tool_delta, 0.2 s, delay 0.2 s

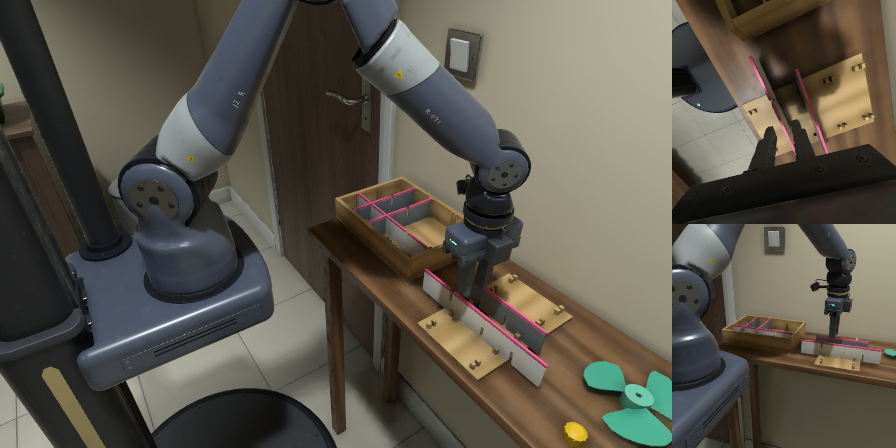R 210 493 539, 0 100 1, 90 0 43, 24. Base. Camera 590, -2 56 83, 100 3 0

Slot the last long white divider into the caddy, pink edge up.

R478496501501499487500 B500500500
